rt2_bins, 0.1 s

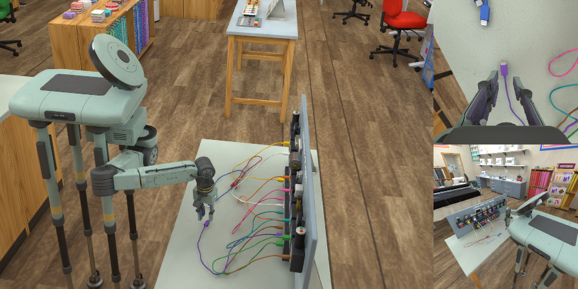R 537 -192 61, 4 10 -99, 95 -31 0, 29. Base. Camera 730 -1613 1259, -10 85 -52, 99 13 3

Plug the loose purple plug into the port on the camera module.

0 128 128 128 128 128 131 193 128 128 128
